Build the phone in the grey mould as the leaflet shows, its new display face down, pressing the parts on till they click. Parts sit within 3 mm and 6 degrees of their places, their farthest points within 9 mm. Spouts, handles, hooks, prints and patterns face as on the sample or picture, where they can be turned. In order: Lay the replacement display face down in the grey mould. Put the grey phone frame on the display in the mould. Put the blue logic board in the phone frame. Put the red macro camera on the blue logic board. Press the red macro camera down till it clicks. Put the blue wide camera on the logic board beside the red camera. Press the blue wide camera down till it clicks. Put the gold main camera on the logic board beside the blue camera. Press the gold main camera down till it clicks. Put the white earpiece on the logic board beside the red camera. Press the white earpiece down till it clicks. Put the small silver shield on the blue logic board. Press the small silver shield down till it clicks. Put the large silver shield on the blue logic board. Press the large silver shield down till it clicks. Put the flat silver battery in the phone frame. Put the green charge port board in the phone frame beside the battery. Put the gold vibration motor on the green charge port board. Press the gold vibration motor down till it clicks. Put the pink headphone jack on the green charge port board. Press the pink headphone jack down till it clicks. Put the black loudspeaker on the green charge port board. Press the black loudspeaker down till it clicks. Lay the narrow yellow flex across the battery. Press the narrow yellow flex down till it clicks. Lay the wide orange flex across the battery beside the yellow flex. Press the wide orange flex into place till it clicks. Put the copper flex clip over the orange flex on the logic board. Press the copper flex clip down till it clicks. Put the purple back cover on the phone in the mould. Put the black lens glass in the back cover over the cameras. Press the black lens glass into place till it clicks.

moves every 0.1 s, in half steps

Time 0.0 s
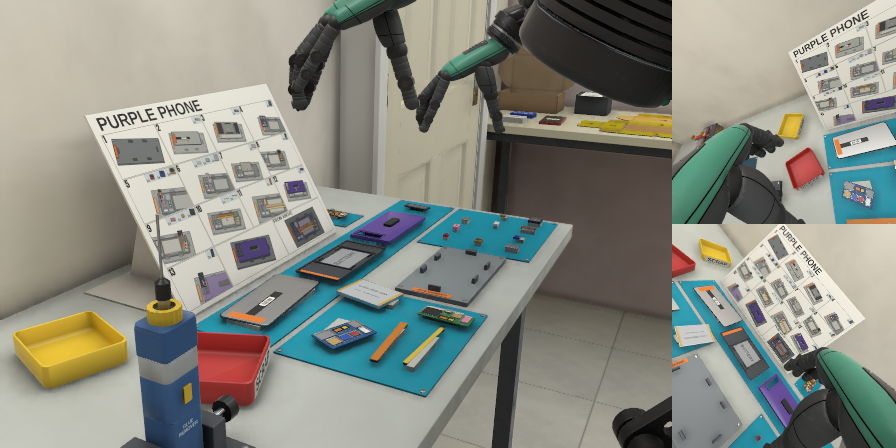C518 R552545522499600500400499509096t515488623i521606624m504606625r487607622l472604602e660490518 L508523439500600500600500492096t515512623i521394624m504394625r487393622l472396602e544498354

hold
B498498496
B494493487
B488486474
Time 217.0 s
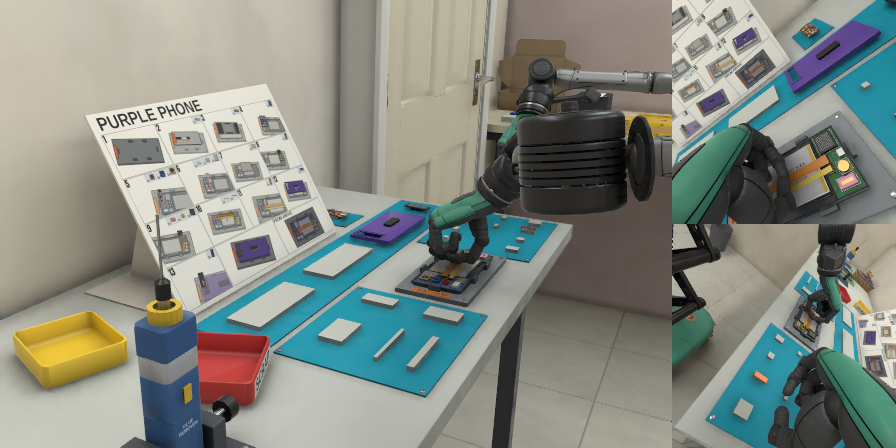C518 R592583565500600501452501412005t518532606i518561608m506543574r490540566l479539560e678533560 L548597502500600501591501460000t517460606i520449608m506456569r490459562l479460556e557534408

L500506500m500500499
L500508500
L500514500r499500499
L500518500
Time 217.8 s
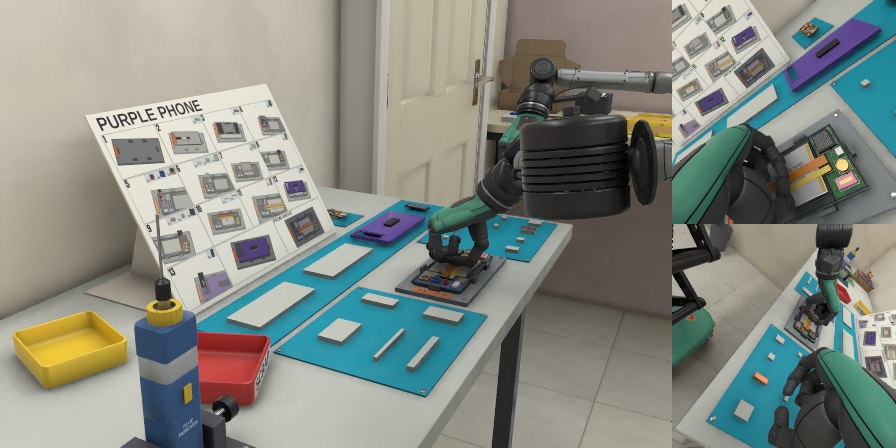C518 R592582565500600501452501412005t518532606i518561608m506543574r490540566l479539560e678533560 L548598502499600501591502460000t517460604i520450605m506456566r490459559l479459554e557535408

L501506498m500500497l500499498
L501494498t502490496i501508496m500500499r500500499l500500499
L501482498t501497498i500500498m500500502r500500502l501501502
L501474498t501505500i499492500m500500506r500501507l500501503
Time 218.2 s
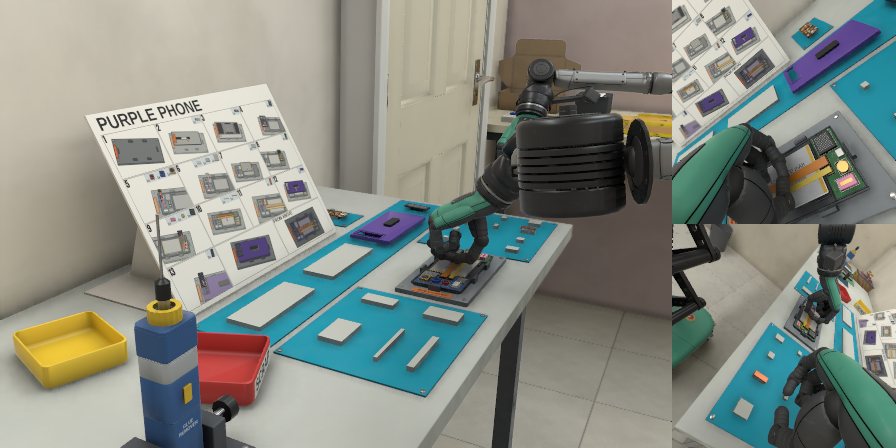C518 R592583566500600501452501412005t518532606i518561608m506543574r490540566l479539560e678534560 L548596502500600500591500460000t517459605i520449606m507456566r490459559l479459554e557534408

L501474498t501508501i498489501m500499507l501502506e497482501
L500484500
L500492500t500504501m500500502r500500502
Lm500500502r500500501
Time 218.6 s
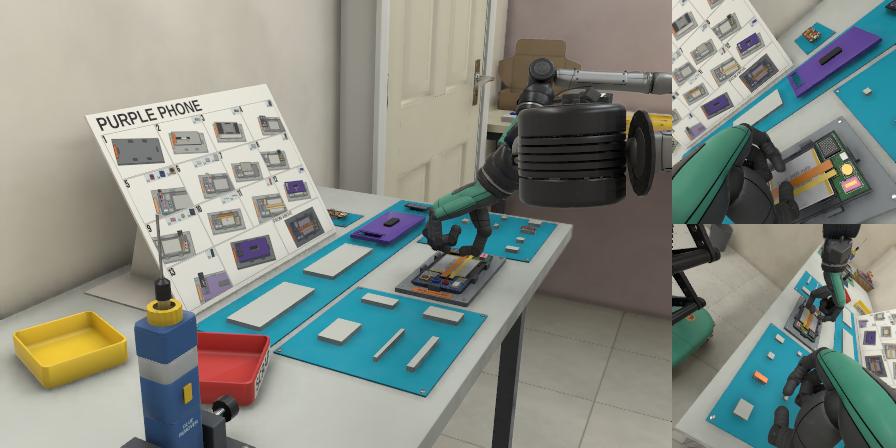C518 R592583566500600501452501412005t518532606i518561608m506543574r490540566l479539560e678534560 L548593502500600500591500460004t518467606i518439608m507456572r490459565l479461559e557532408

Ll500500501
Lm500501502
L501498498t500503500i499497500
L497488491t500508501i499492500
L489476476t500508501
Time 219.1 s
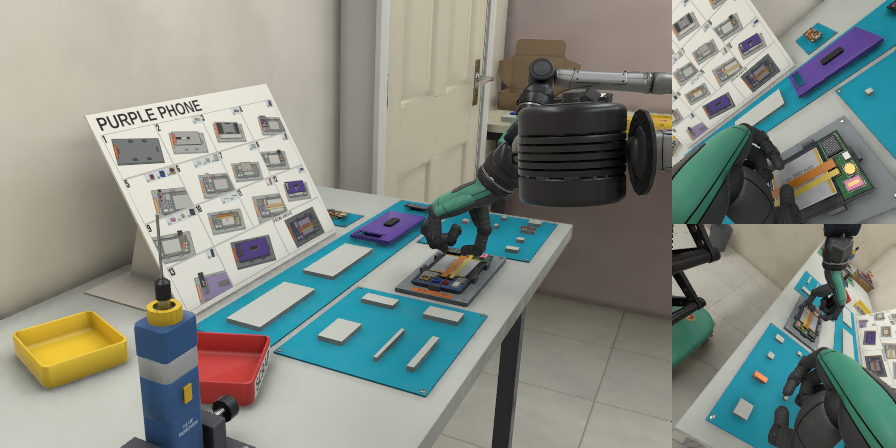C518 R592583566500600501452501412005t518532606i518561608m506543574r490540566l479539560e678534560 L548592501499600500591501460012t518472607i517434608m507457574r490459566l479461560e557532407

L478466449t499506500
L467462425
L460460406e492474403
R499500496 L458462399e498474397
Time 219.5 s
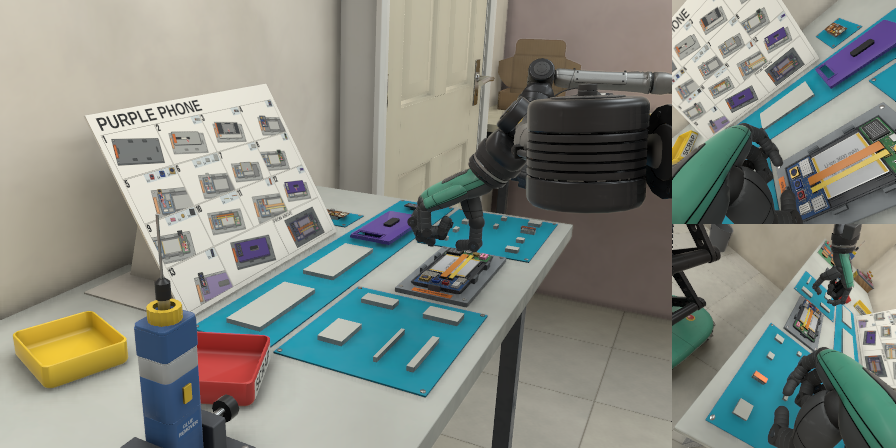C518 R592583565500600501452501412005t518532606i518561608m506543574r490540566l479539560e678534560 L541585485499600501591501460017t517476607i517431608m507457574r490459566l479461560e555528392

R495504488 L457466397e507478395
R493510475 L457472397e515486392
R488522459 L455472396e524488396
R485540447 L457474397e530492396
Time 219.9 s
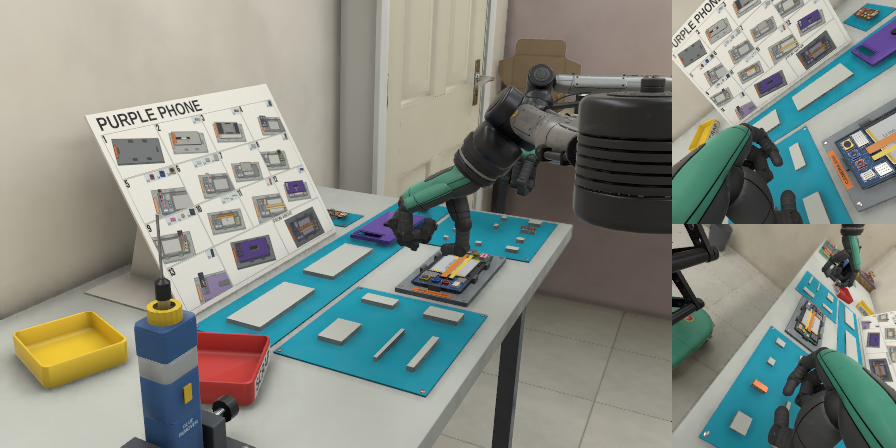C518 R590586560500600501452501412005t518532606i518561608m506543574r490540566l479539560e678534560 L532579465499600500591501460017t517476607i517431608m507457574r490459566l479461560e557525371

R486548452 L455474396e537492401
R490550464 L455478396e543494409
R495538482 L454478398
R499526491 L459482402
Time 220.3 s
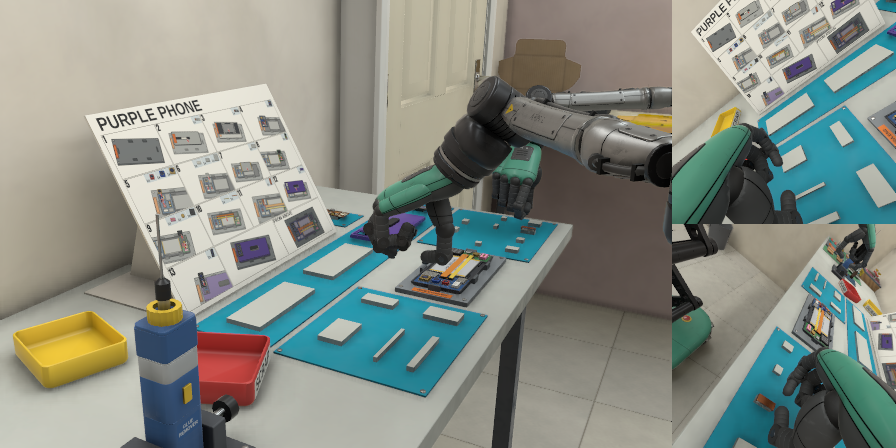C518 R588595553500600501452501412005t518532606i518561608m506543574r490540566l479539560e677537560 L523574444499600500591501460017t517476607i517431608m507457574r490459566l479461560e566523352

R501516496 L465490412
L469492430
R499500502 L477498451
R499500502 L487504469
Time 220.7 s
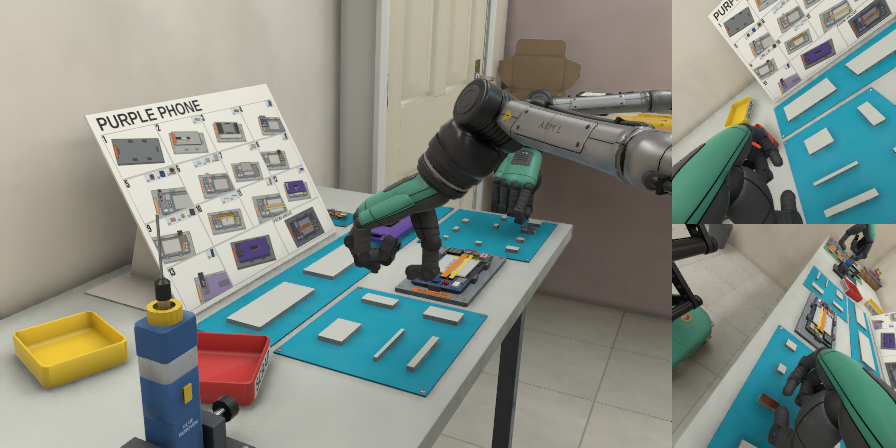C518 R588596553500600501452501412005t518532606i518561608m506543574r490540566l479539560e677538559 L518573431500600500591500460017t517476607i517431608m507457574r490459566l479461560e573524342

L494504486
L497502495
hold
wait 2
R500504500
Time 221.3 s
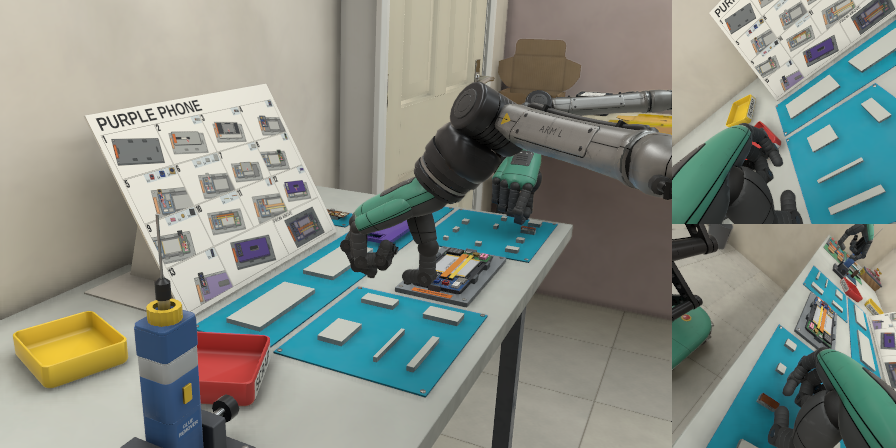C518 R588596553500600501452501412005t518532606i518561608m506543574r490540566l479539560e677538559 L517574429500600500591500460017t517476607i517431608m507457574r490459566l479461560e575524341

R500510500
R500514500497500501500
R500512500
R500510500
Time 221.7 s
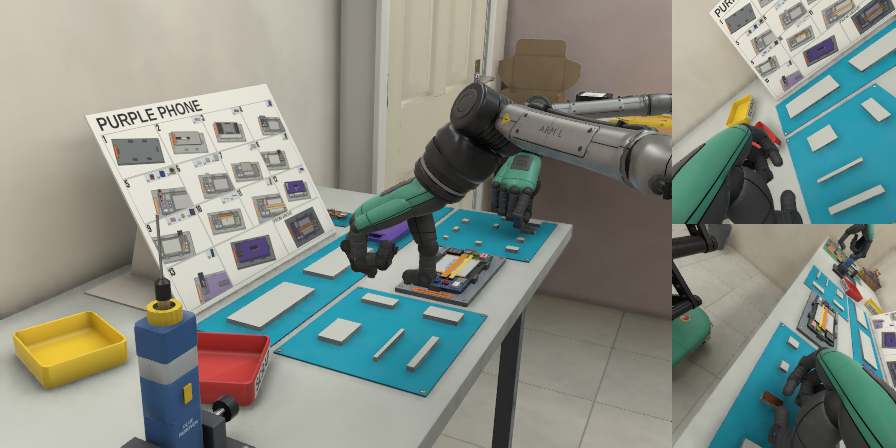C518 R588599553500600500452499412005t518532606i518562608m506543574r490540566l479539560e677539559 L517574429500600500591500460017t517476607i517431608m507457574r490459566l479461560e574524341

R500506500
R500504500
hold
Rt500505500i501495500
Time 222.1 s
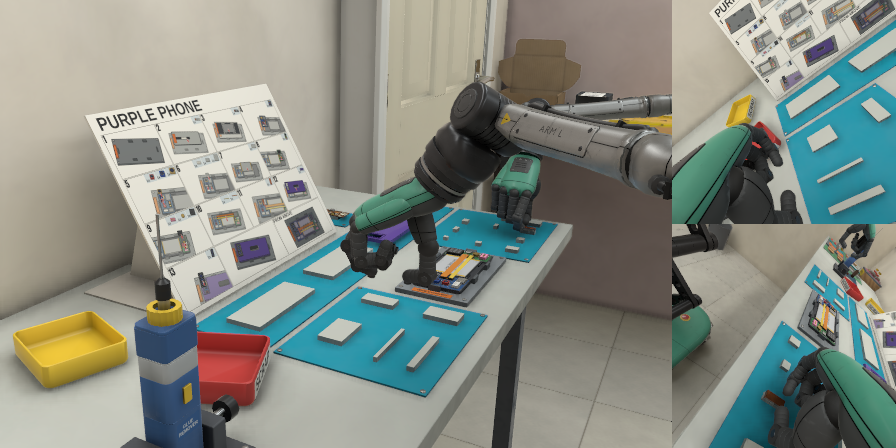C518 R588600553500600500452499412005t518532606i518561608m506543574r490540566l479539560e677539559 L517574429500600500591500460017t517476607i517431608m507457574r490459566l479461560e574524341

hold
Ri501495500
Ri500495500
Rt500499500i500497500
Rt500499499i500498499m500500499r500500499l500500499
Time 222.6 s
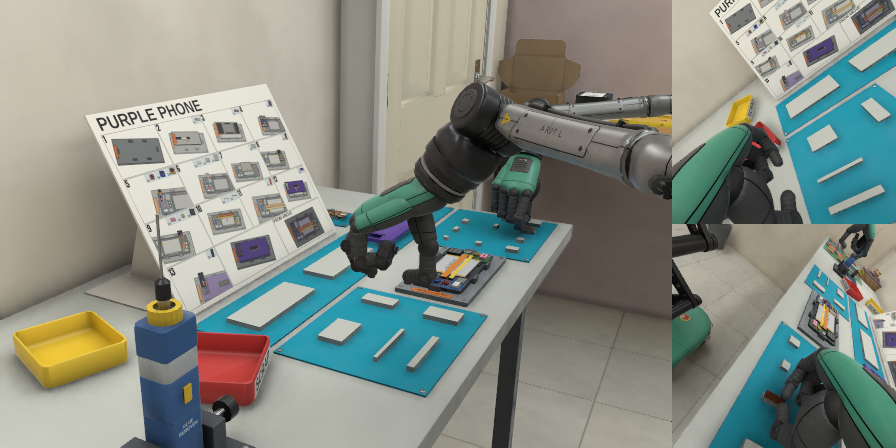C518 R588599553500600500452499412000t518536607i519556609m506543574r490540566l479539560e677539559 L517574429500600500591500460017t517476607i517431608m507457574r490459566l479461560e574524341

Rm500500497r500500497l500500498
Rt500503498i500497498l500500497
Rt500503499m500500497r500500497
Rm500500497r500501498l500501498
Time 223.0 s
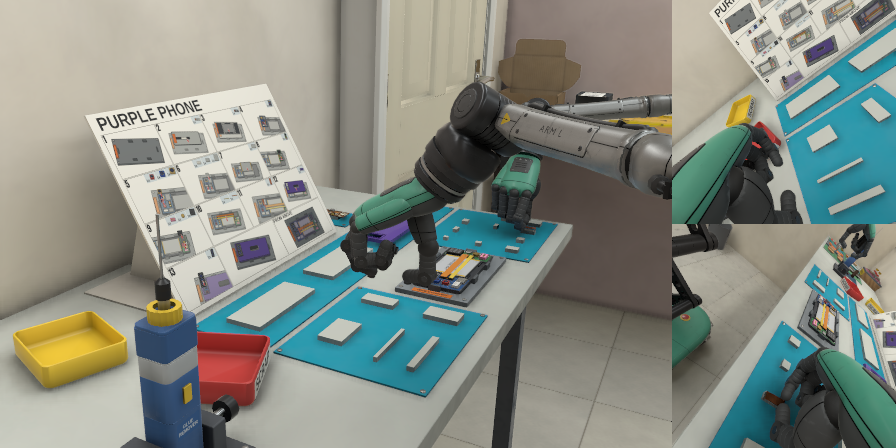C518 R588600553500600500452499412000t518535606i519555608m506543571r490540563l479539557e677539559 L517574429500600500591500460017t517476607i517431608m507457574r490459566l479461560e574524341

hold
R501498498t500502499r500501498l500501499
R495488490m500501499
R484478478
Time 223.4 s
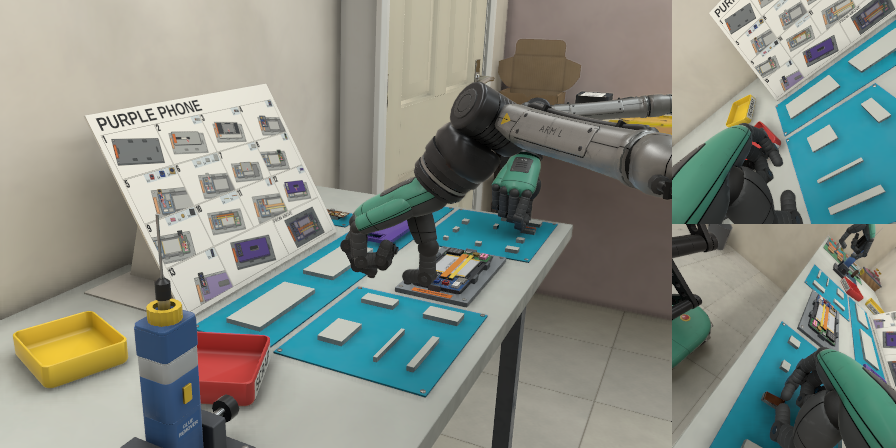C518 R588599552500600500452499412000t518535606i519555608m507543568r490541561l479540555e677539559 L517574429500600500591500460017t517476607i517431608m507457574r490459566l479461560e574524341

R462472453
R447476429
R435480413500502500500 L500500500
R430486407e438502489
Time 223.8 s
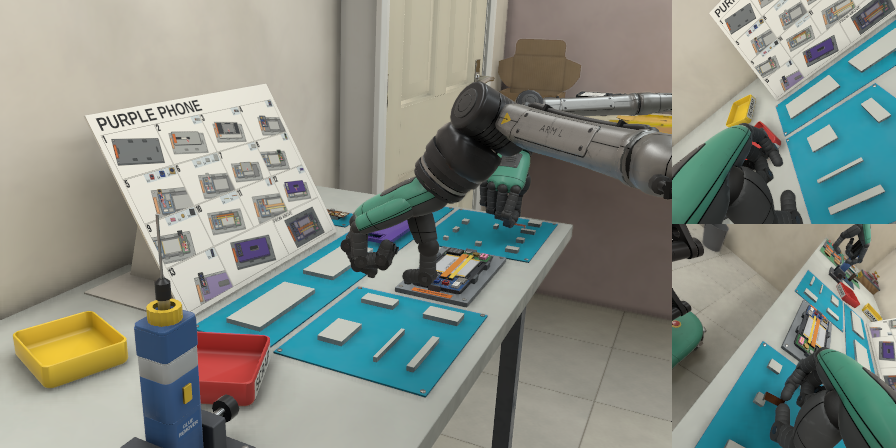C518 R578594540500600500452500413000t518535606i519555608m507544568r490541561l479540555e669540558 L517574429499600500591500460017t517476607i517431608m507457574r490459566l479461560e574524341

R428490407500504500500
R429494405500504500500
R428496407500504500500
R428498407499504502500e426504469
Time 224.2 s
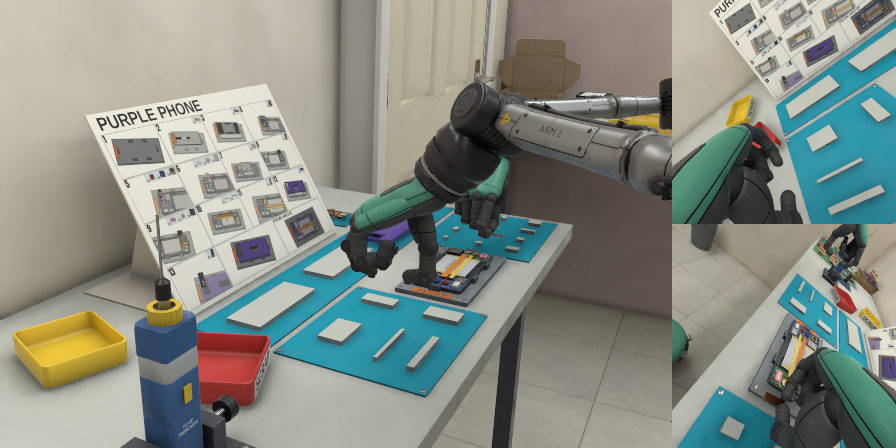C518 R563593521500600500449500414000t518535606i519555608m507544568r490541561l479540555e655541554 L517574429499600500591500460017t517476607i517431608m507457574r490459566l479461560e574524341

R428502407499504502500e425502464
R432504408499504502500e427502459
R438506416e432504456
R445508427499502502500
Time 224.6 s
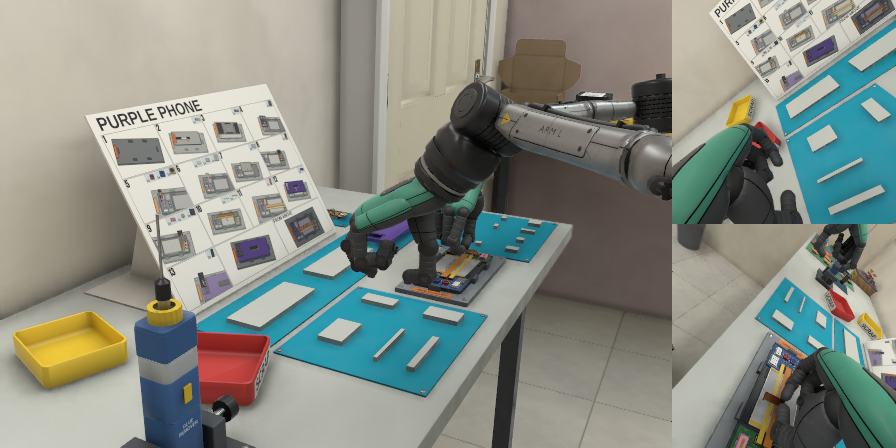C518 R550593503500600499448499415000t518535606i519555608m507544568r490541561l479540555e640541546 L517574429499600500591501460017t517476607i517431608m507457574r490459566l479461560e574524341

R455512442
R464512453499502502500
R476514470
R487514481500502500500
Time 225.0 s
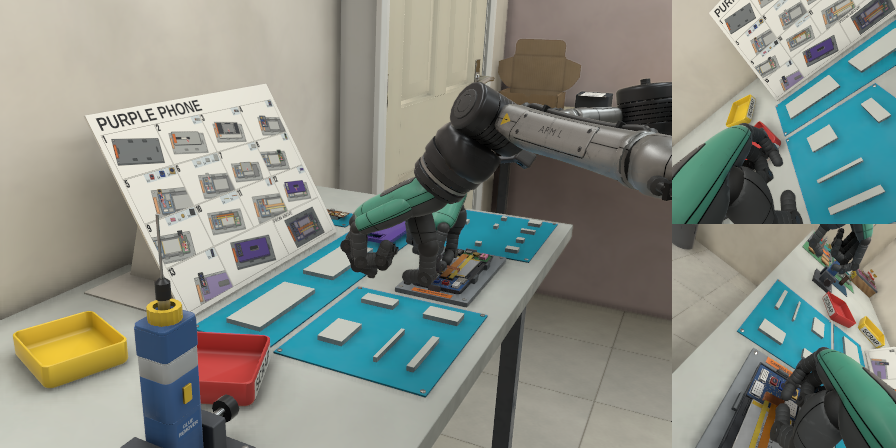C518 R542596493500600499447499415000t518535606i519555608m507544568r490541561l479540555e632543539 L517574429500600500591500460017t517476607i517431608m507457574r490459566l479461560e574524341

R494508492
hold
R500500500
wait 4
R501498503
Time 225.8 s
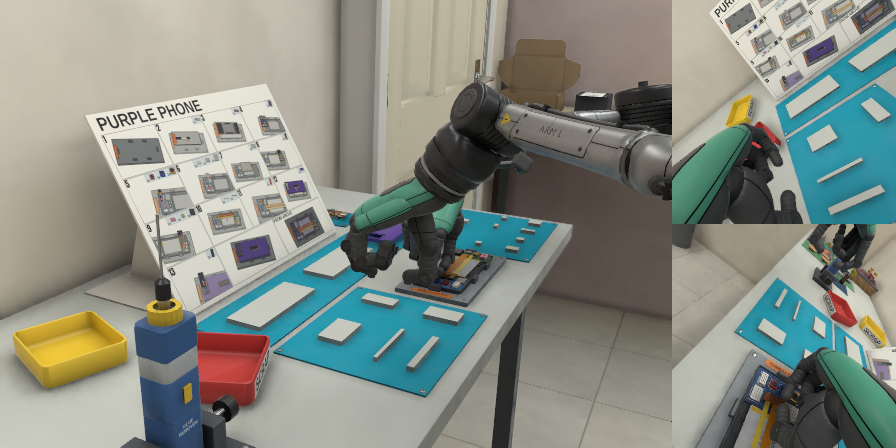C518 R541597492500600499446499416000t518535606i519555608m507544568r490541561l479540555e631543538 L517574429500600500591500460017t517476607i517431608m507457574r490459566l479461560e574524341

hold
hold
hold
R498500499
R498500499500502500500
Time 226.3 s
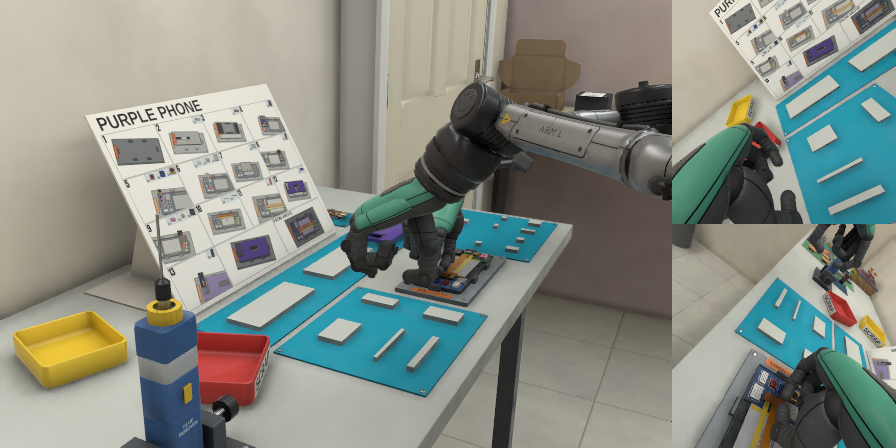C518 R541597492500600499446499416000t518535606i519555608m507544568r490541561l479540555e631543538 L517574429500600500591500460017t517476607i517431608m507457574r490459566l479461560e574524341

R498500499
hold
R499500502498500499500
hold
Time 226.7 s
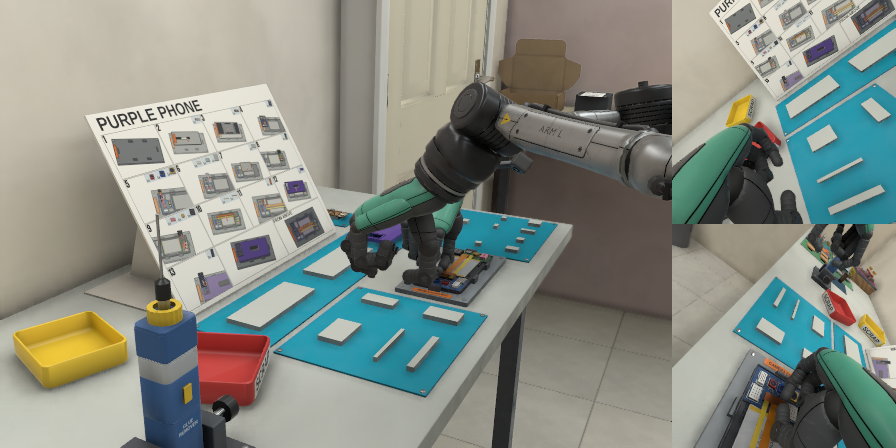C518 R541597492500600499445499416000t518535606i519555608m507544568r490541561l479540555e631543537 L517574429500600500591500460017t517476607i517431608m507457574r490459566l479461560e574524341

R500500500
hold
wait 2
R502498501501500498500
hold
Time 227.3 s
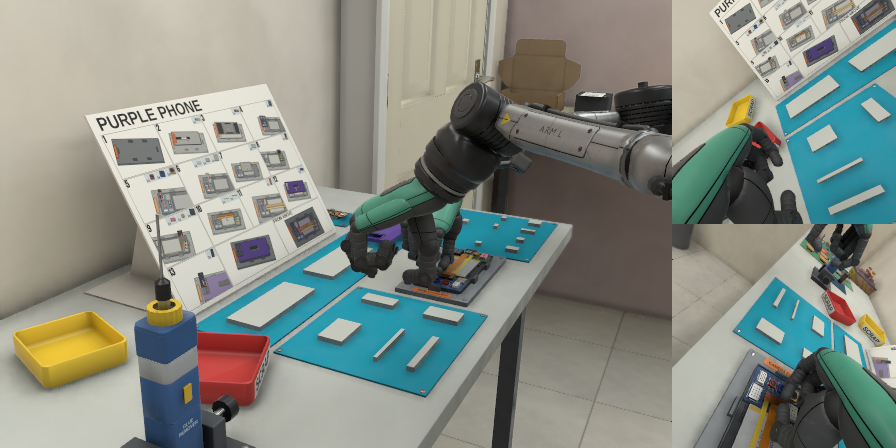C518 R541597492501600498445499416000t518535606i519555608m507544568r490541561l479540555e631543537 L517574429500600500591500460017t517476607i517431608m507457574r490459566l479461560e574524341

R500498500501500498500
R500498500501500498500
hold
hold
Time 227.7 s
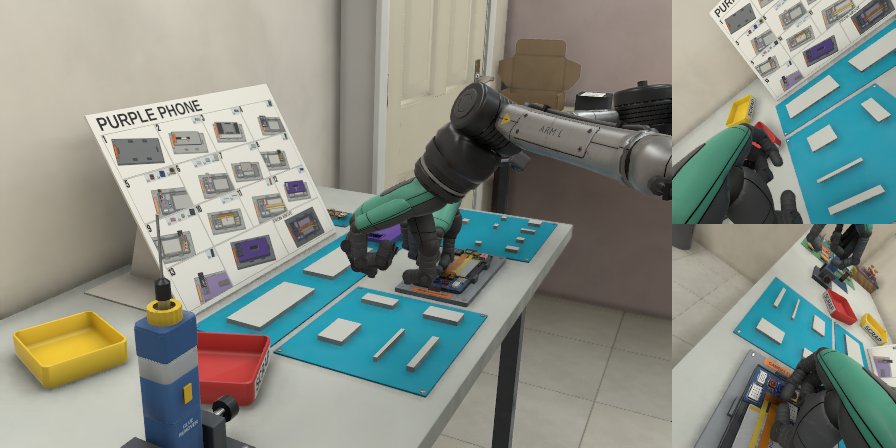C518 R541597492502600499445500416000t518535606i519555608m507544568r490541561l479540555e631543537 L517574429500600500591500460017t517476607i517431608m507457574r490459566l479461560e574524341

hold
R502502501498500499500
R502504501
R500506500
R500504500
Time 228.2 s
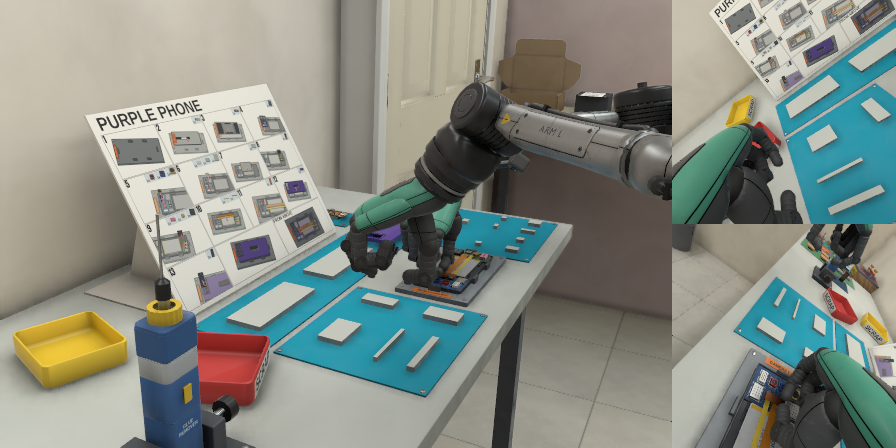C518 R541598492502600498445499416000t518535606i519555608m507544568r490541561l479540555e631544537 L517574429500600500591500460017t517476607i517431608m507457574r490459566l479461560e574524341

R500504500
Ri500498499
Rt500501500i500499500
Rt500499500i500501500
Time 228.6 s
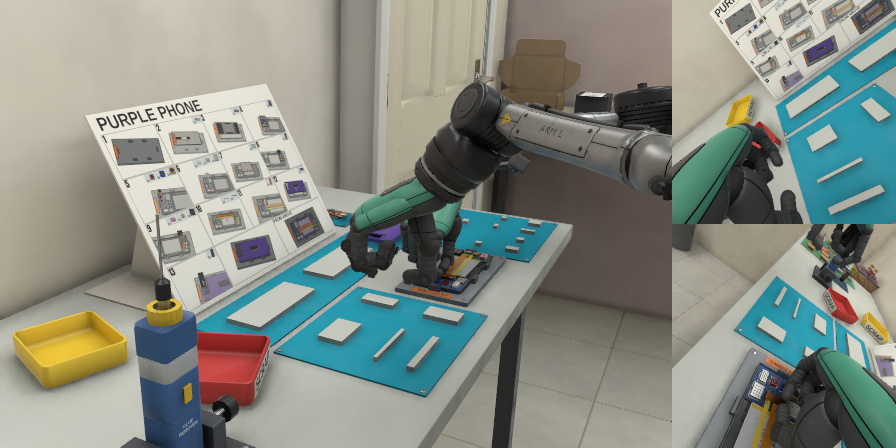C518 R541598492502600498445499416000t518535606i519555608m507544568r490541561l479540555e631544537 L517574429499600500591500460017t517476607i517431608m507457574r490459566l479461560e574524341

Rt500498500i500502500
Rt500497500i500503500
Rt500497500i499503500
Rt500497500i499503500
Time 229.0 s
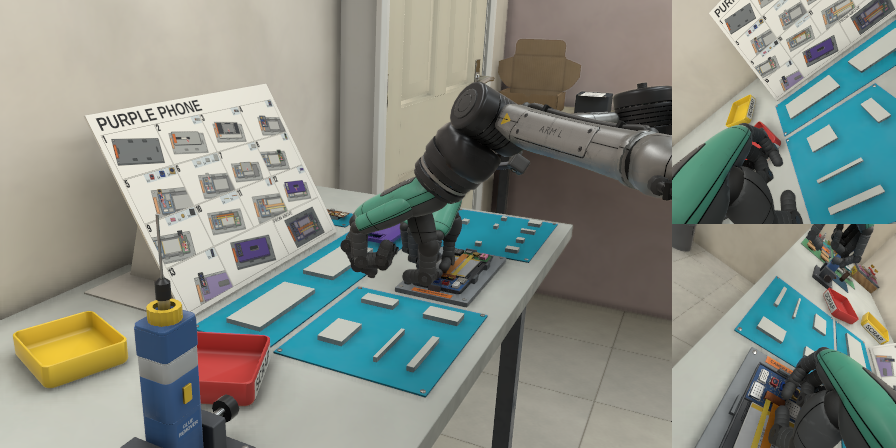C518 R541598492502600498445499416003t517532606i519557607m507544568r490541561l479540555e631544537 L517574429500600500591500460017t517476607i517431608m507457574r490459566l479461560e574524341

Ri499503500
Ri499503501
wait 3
Ri499503501
R501498498
R501494498
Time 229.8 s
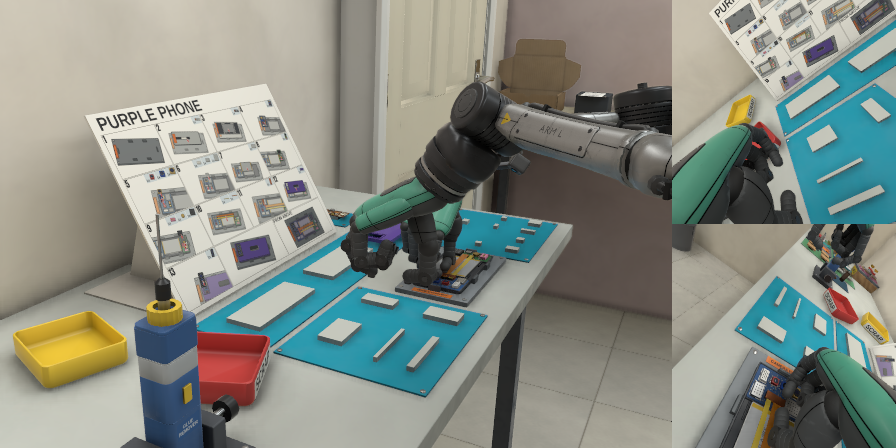C518 R541598492502600498445499416005t517531606i518559607m507544568r490541561l479540555e631544537 L517574429500600500591500460017t517476607i517431608m507457574r490459566l479461560e574524341

R499490497t500496500i498510501m500500502r500500502l500500501
R499490496t500497500i498511501r500499503l500499502
R500494492499496502500i499506500m500499505l500499503
R503498484498492506500i500499500r500500502
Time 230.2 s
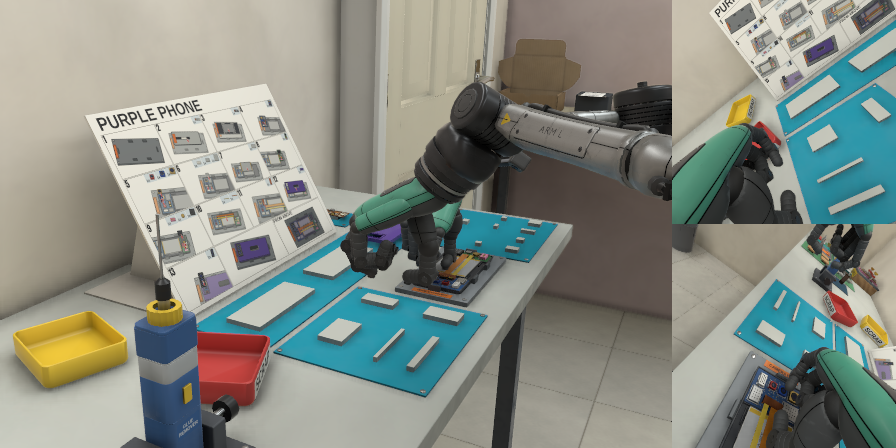C518 R541597491501600497447498415013t517528606i517568608m507543572r491540563l478539558e631543537 L517574429500600500591500460017t517476607i517431608m507457574r490459566l479461560e574524341

R502498480498490508500m500500504r500500502l500500502
R503500478500492508500
R502500482500494506500r500500502
R501504490
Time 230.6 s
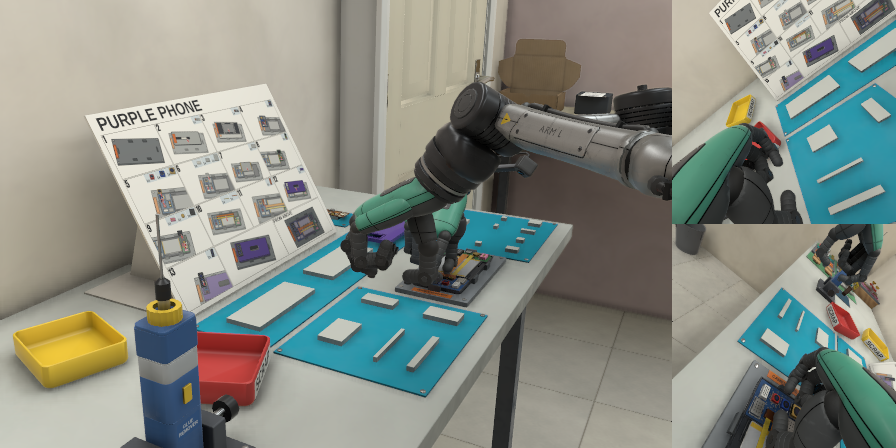C518 R541597487497600497451496413012t517528606i517566608m507544574r491540566l478539559e631545537 L517574429500600500591500460017t517476607i517431608m507457574r490459566l479461560e574524341

R499506496
R500510500
R500514500e500500500
R502520501t500500501
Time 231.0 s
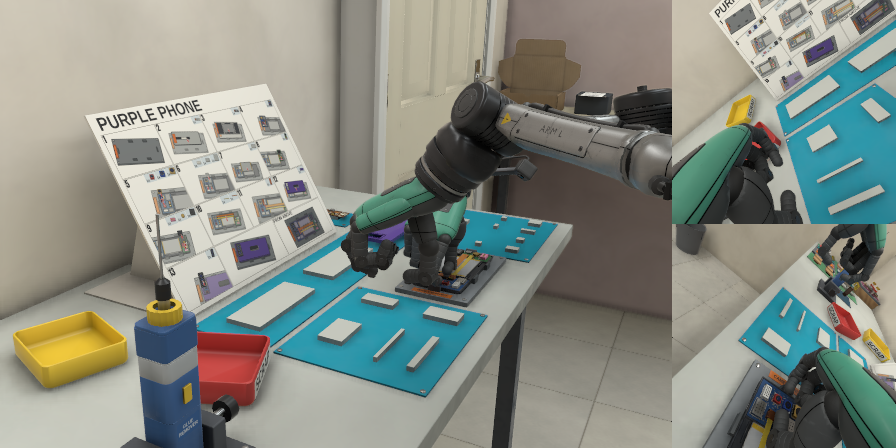C518 R541598487496600497452495413011t517529605i517566608m507544574r491540566l478539559e631545536 L517574429499600500591501460017t517476607i517431608m507457574r490459566l479461560e574524341

R502526501
R500534500i500500499
R500536500t500499503
R501536498t500498504
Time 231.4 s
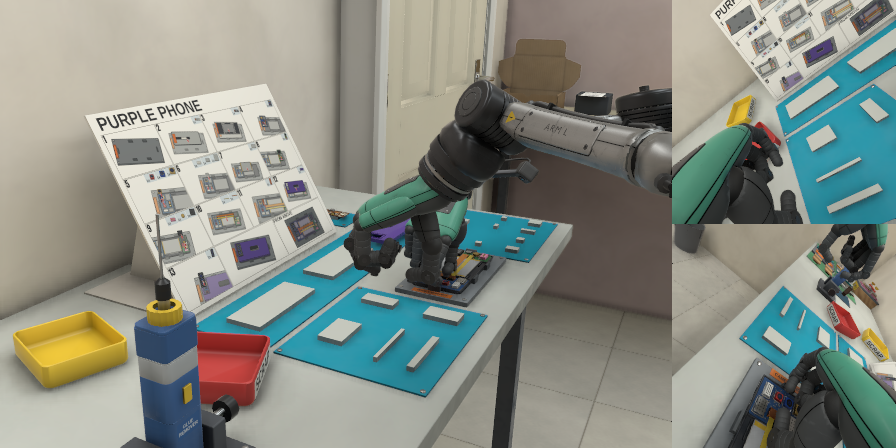C518 R541599487495600497451495413010t517530603i517566607m507544574r491540566l478539559e631545536 L518573429499600500591501460017t517476607i517431608m507457574r490459566l479461560e574524341

R501536498499498497500i500499501
Rt500497505
R501526498t500497506
R501510498t500496506
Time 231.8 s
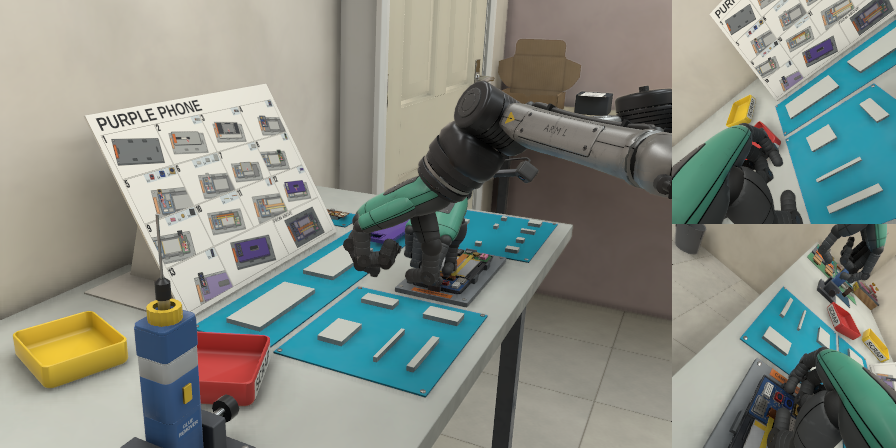C518 R541599487496600497452495413010t517530604i517566608m507544574r491540566l478539559e631545536 L518573429499600500591501460017t517476607i517431608m507457574r490459566l479461560e574524341

R501494498t500496507i500499501
R500482500501500498500t501495506
R505478510503500497500
R511478520505500497500t500498501
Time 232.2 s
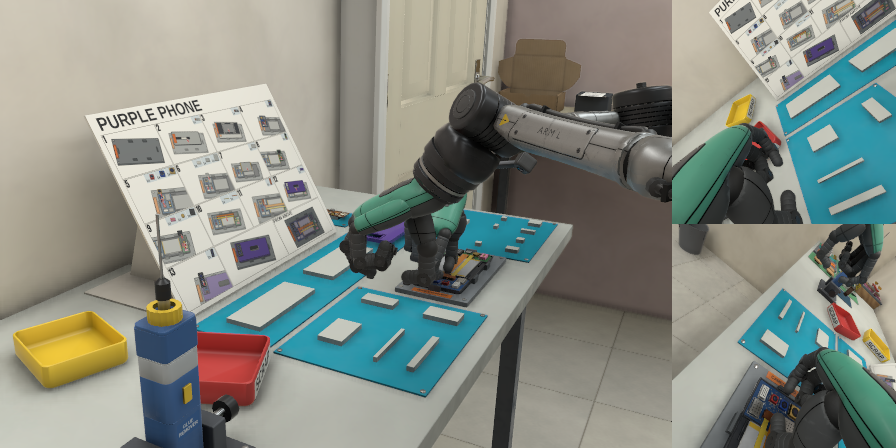C518 R542595488498600499452498412014t518525610i517565608m507544574r491540566l478539559e631544537 L517574429500600500591500460017t517476607i517431608m507457574r490459566l479461560e574524341

R512486521505500497500t500502497i500500499
R507494513t500503496
hold
hold
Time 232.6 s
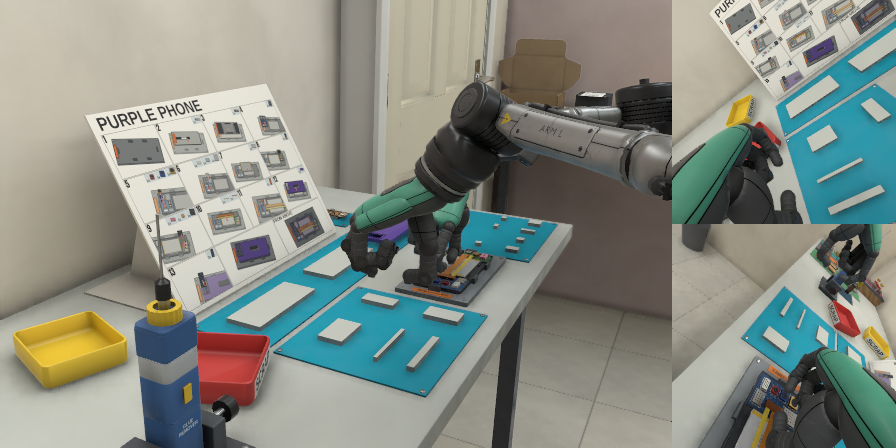C518 R543594491499600500452500412012t518528607i517565607m507544574r491540566l478539559e632542538 L517574429499600500591500460017t517476607i517431608m507457574r490459566l479461560e574524341

hold
R503492499
R502486501
R500482500
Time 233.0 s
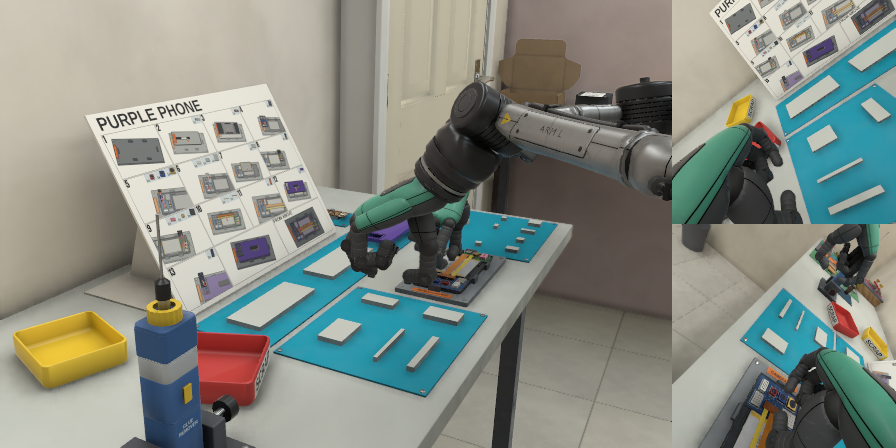C518 R543592491499600500452499412012t518528606i517565607m507544574r491540566l478539559e632542539 L517574429499600500591500460017t517476607i517431608m507457574r490459566l479461560e574524341

R500486500
R501490498e499488502
hold
hold
